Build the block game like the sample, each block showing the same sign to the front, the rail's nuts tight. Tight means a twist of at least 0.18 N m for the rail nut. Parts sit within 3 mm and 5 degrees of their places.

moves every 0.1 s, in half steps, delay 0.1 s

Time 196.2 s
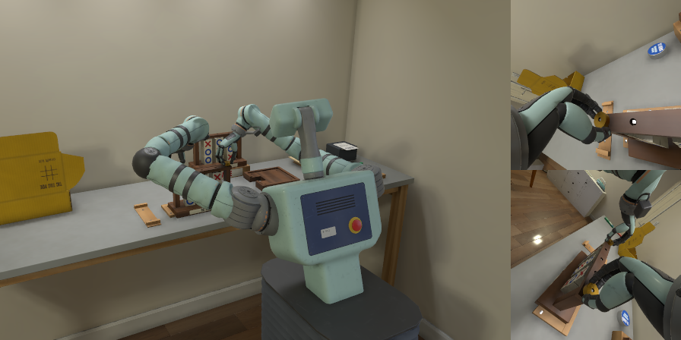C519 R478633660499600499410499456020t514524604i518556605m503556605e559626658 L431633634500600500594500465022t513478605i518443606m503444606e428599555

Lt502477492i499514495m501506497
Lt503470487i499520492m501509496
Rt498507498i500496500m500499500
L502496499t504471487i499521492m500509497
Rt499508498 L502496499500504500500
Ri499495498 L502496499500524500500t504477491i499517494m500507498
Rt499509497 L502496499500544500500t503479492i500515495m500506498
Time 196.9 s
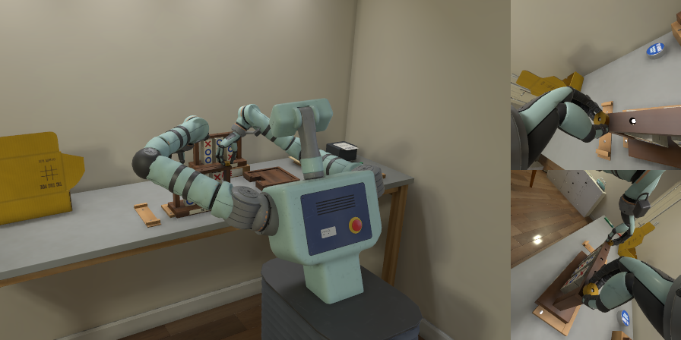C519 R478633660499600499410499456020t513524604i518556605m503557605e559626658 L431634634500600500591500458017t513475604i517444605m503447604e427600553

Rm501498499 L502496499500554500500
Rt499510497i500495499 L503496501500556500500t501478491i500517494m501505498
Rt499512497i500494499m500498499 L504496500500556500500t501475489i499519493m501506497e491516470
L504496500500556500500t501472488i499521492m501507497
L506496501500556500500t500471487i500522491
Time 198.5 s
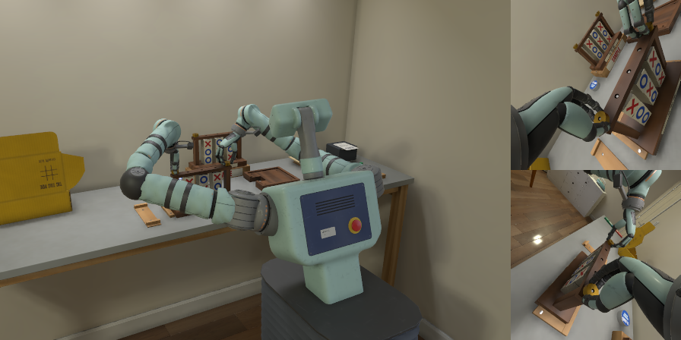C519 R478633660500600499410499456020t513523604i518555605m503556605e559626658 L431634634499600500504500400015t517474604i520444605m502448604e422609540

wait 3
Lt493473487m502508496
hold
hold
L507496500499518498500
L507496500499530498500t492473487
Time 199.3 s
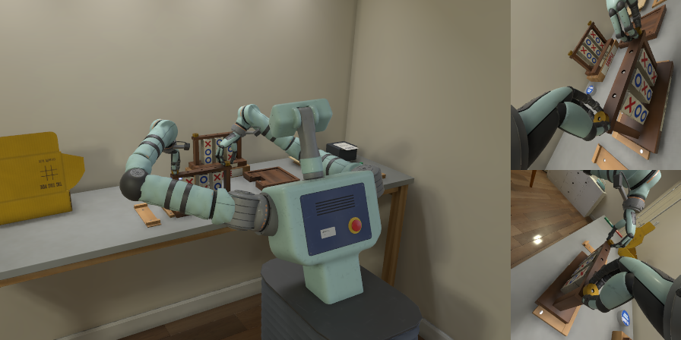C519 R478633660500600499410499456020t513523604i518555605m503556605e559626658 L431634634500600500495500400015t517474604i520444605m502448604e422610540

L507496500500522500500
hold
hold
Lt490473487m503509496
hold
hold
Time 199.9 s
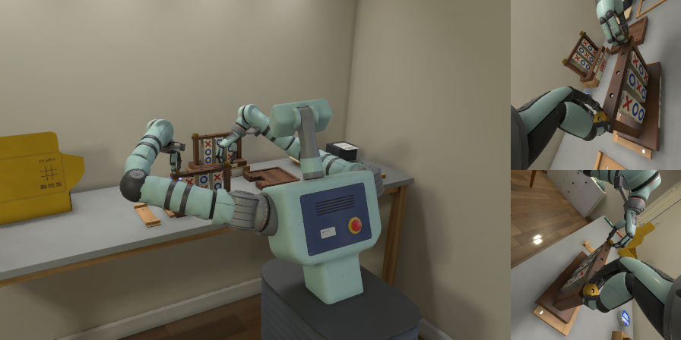C519 R478633660500600499410499456020t513523604i518555605m503556605e559626658 L431634634500600501487501401015t517474604i520444605m502448604e422611541

Lt496486495i498511497m501505498
Lt500499500i499500500m499500500
Lt500501500i500499500m499499500
Li500499500m500498500
Lt499501500i501498500m500498500
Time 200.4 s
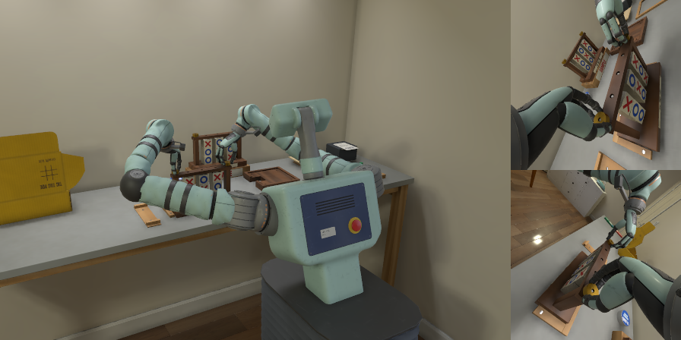C519 R478633660499600499410499456020t513524604i518556605m503556605e559626658 L431633634500600501486501401020t517477604i520443605m501445605e422611541

Lt500501500i501497500m500498500
Lt498507500i500494500m501493500
Lt496508500i498496500
Lt496505500i498498500m502495500
hold
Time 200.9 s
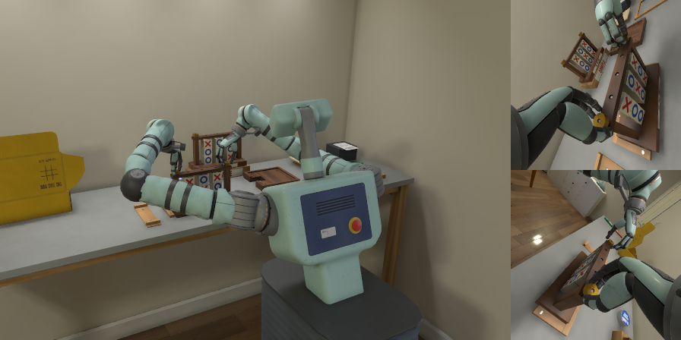C519 R478633660499600499410499456020t513524604i518556605m503557605e559626658 L431634634500600501486501401033t514484605i519438605m502438605e422611541

Li499500500
hold
Lt500499500
hold
L502496499500482500500
L503496498500450500500
L504496500498428501500
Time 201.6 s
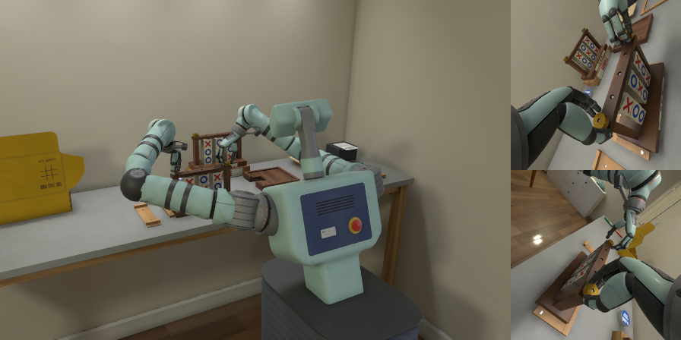C519 R478633660500600499410499456020t513524604i518556605m503557605e559626658 L431634634500600500504500400033t513483605i518438605m503438605e422610540

L504496500500422500500
L503496501500420500500
Rm500499500 L502496499500420500500
L502496499500420500500
L503496498500420500500
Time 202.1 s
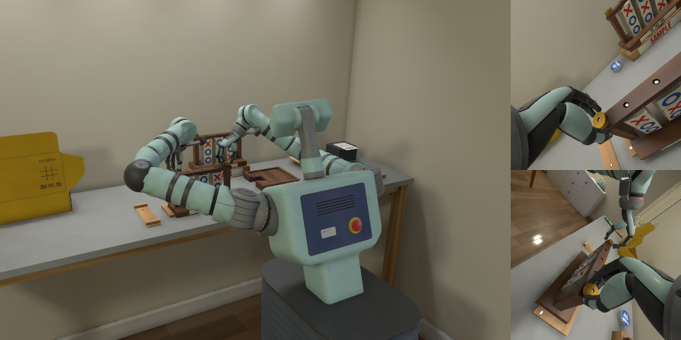C519 R478633660499600499410499456020t513524604i518556605m503557605e559626658 L431634634500600500572500430033t513483605i518438605m503438605e424604547

L504496500501432502500
L503496501499452503500
L502496499498470501500
L503496498500488500500
hold
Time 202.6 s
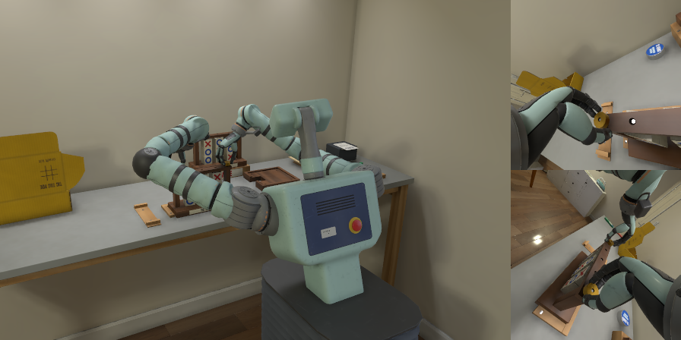C519 R478633660499600499410499456020t513524604i518556605m503557605e559626658 L431633634499600500593500464033t513483605i518438605m503438605e428599555

hold
L502496499
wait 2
L499498498
Lt499497500i500503500m500502500
L499498498t499492500i500508500m500508500
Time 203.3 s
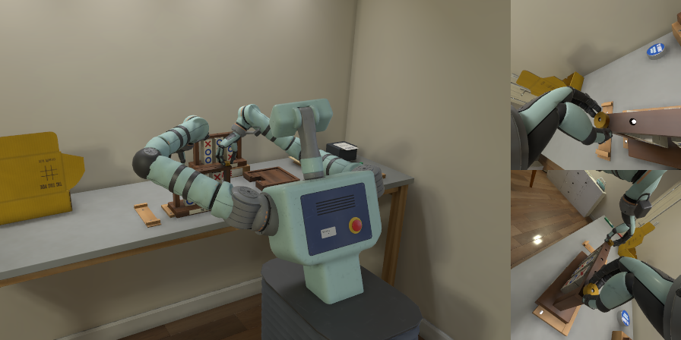C519 R478633660499600499410499456020t513524604i518556605m503557605e559626658 L431633634500600500593500464032t513483605i518438605m503438605e427599555

L502498499t500488500i500512500m500511500
Lt500497499i500503499m500501500
Lt501488497i499506498m500500499
Lt503477491i499514494m500503497
Lt504471487i499519493m500508497
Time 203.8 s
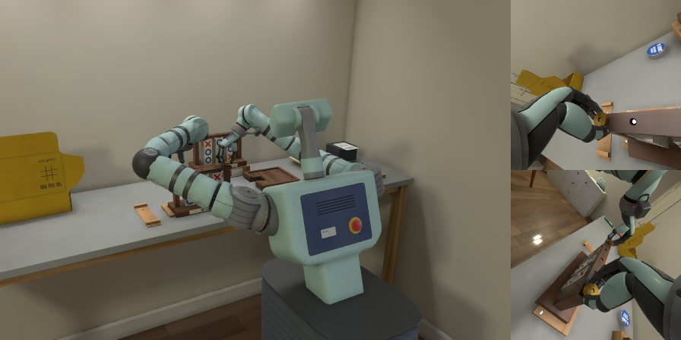C519 R478633660499600499410499456020t513524604i518556605m503557605e559626658 L431634634500600500593500464019t512476604i517444605m503445604e427599555

Rt498509497
Rt498507498i500496499m500499500 Lt504472488i499522492m501507498
Rt499507498
hold
Rt500509498i500495499 Lt505471487
Rt500510497i499494498 L501496497500504500500
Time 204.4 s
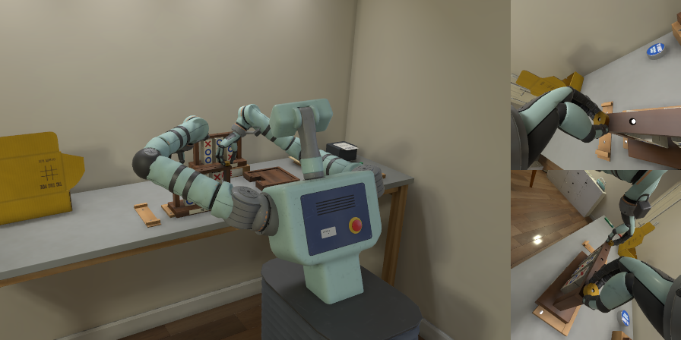C519 R478633660499600499410499456020t512524604i518556605m503557605e559626658 L431634634500600500593500464017t512475604i516444605m504446604e427599555

Rt500511497i499493498m500498500 L501496497500522500500
L502496499500540500500
Rt500512497i500492498m501497499 L502496499500550500500
Rt500511497i500493498 L502496499500548500500e489516471
Rt500512497 L503496501500530500500t499472487i502523491m500505498
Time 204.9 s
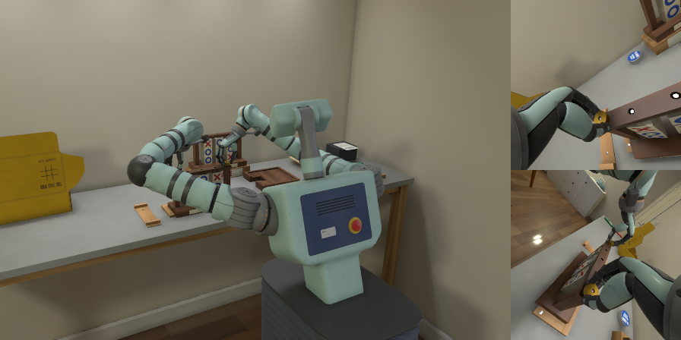C519 R478633660499600499410499456020t512524604i518555605m504557605e559626658 L431634634500600500575500434016t517475604i515444605m504448604e425603548

hold
hold
Lt495472487
Rt501510498i499495499
Rt500508498i499495499m500498500 Lt496473488i495521492m501506498
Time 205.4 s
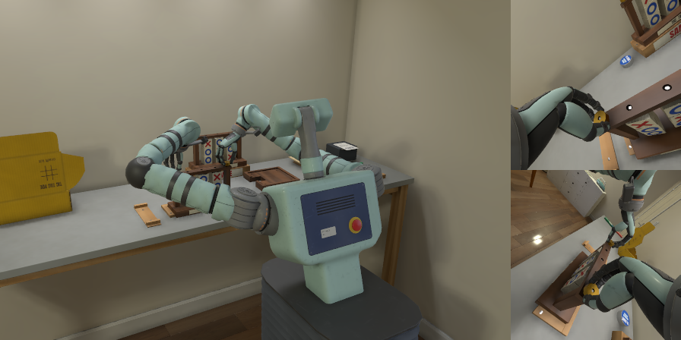C519 R478633660499600499410499456020t512524604i518555605m504557605e559626658 L431634634499600500572500431015t517474604i522445606m502447604e424604547

hold
hold
Rt501508498 L502496499500518500500t496473488i498522491m502507497
L502496499500534500500
L502496499500524500500
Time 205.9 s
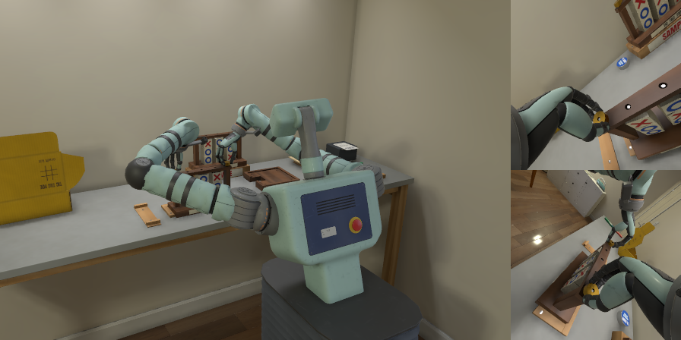C519 R478633660499600499410499456020t512524604i518556605m504557606e559626658 L431634634500600500563500422016t517474604i519444606m502447604e424605545

hold
Rt501511497i500494498 L504496500
Rt501509497i500495498 L504496500500502500500t493473488
Rt501509498
Rt501510497
Rt500509498 Lt492473488
hold
Rt501510498 Lt497480493i498517494m501505498
Ri499494499 Lt497493498i499506498m501502499
Rt501511497m500497499 Lt500501500i500499500m500499500
Rt501513496i499493498 Lt499501500i500499500m500498500
Rt501514496i499492498m500496499 Lt499502500i500499500m500498500
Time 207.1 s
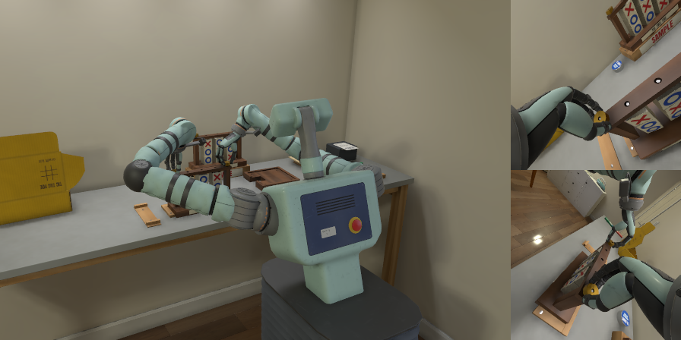C519 R478633660500600499410499456020t513524605i518555605m504557606e559626658 L431634634500600500561500420019t519475604i519442606m502447604e424605545

Rt501515495i499491497 Lt499502500i500498500m500498500
Lt498506500i500495500m500495500
Lt497507500i499496500m501492500
Lt496505500
Li499500500m501498501
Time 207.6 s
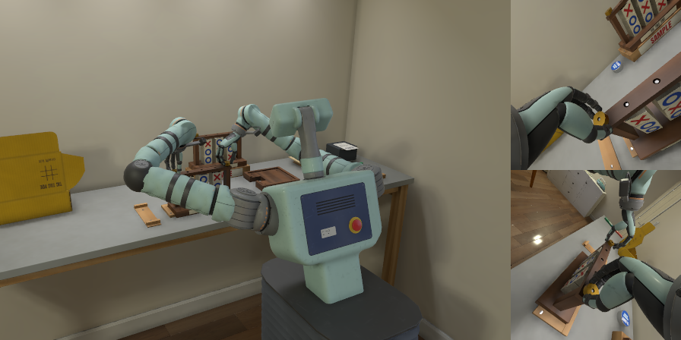C519 R478633660499600499410499456019t513525604i518555605m503557606e559626658 L431634634500600500560500420031t516482604i519437606m502438604e424605545

Lt498501500
hold
Rt501511497i500493498m500497499
Rt500504499i500498499m500499499 Lt499500500
Rt500499500i500501500m500501500
Rt500499500i500501500m500501500
Rt500499500i500502500m500502500
Rt500498500i500502500m500503500
Rt500495500i500505500m500505500
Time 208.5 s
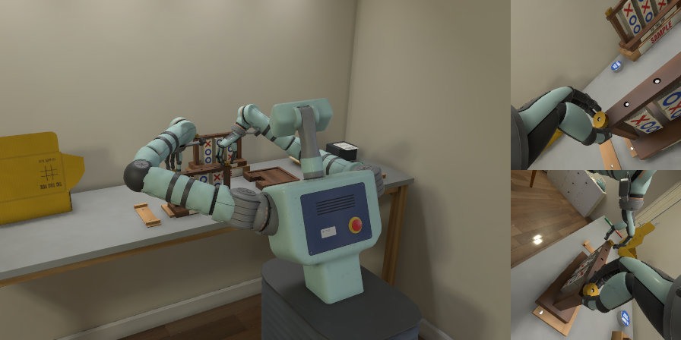C519 R478633660499600499410499456024t513522604i518558605m503559606e559626658 L431634634500600500560500420033t513483604i518438606m503438605e424605545

Rt500494500
R503496498t500496500m500502500
hold
L503496498500506500500
L503496501500538500500
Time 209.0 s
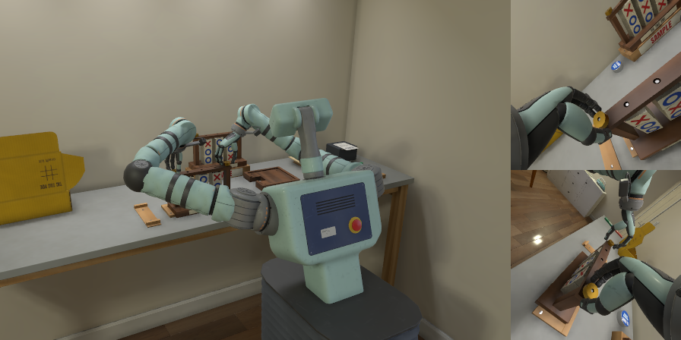C519 R477633660499600499410499456033t513517604i518562605m503563606e559626658 L431634634500600500559500419033t513483604i518438606m503438605e424605544

L501496502500570500500
R500498500 L500496500500582500500
R498500501500506500500 L502496499500584500500
R501498502500534500500 L503496501500586500500
R504498500500562500500e523512514 L503496501502586499500
